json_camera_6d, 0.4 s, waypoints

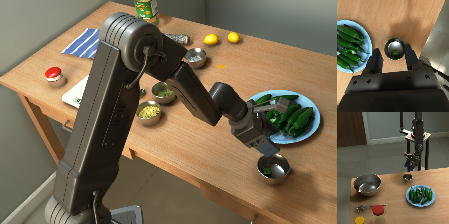R 247 71 924, 71 57 42, -12 69 -72, 52. Camera 857, -14 -71 -69
{"arm": {"position": [0.247, 0.071, 0.924], "rotation": [0.696, -0.455, -0.556, -0.122, 0.688, -0.716], "gripper": 0.052}}

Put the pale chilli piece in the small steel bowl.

{"arm": {"position": [0.244, 0.066, 0.920], "rotation": [0.666, -0.473, -0.577, -0.114, 0.700, -0.705], "gripper": 0.094}}
